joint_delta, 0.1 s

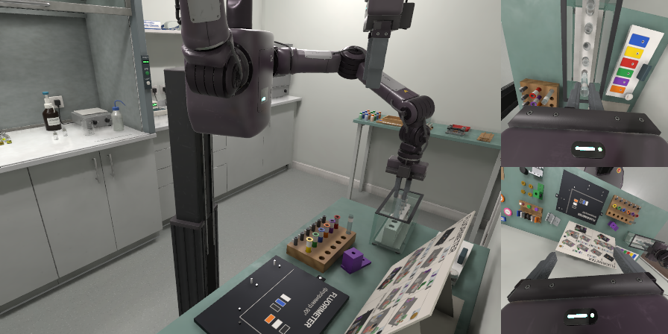R joints -5 146 32 109 -84 59 132, 391 -267 587, 0 0 -100, 0 100 0, 110. L joints 92 20 -118 69 -65 11 31, 571 142 182, 0 0 -100, 94 -35 0, 14. Torso joints 928. Base. Camera 348 -857 639, -26 89 -38, 96 29 2

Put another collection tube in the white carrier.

R499501500499500500500500 L495497499495503499499496
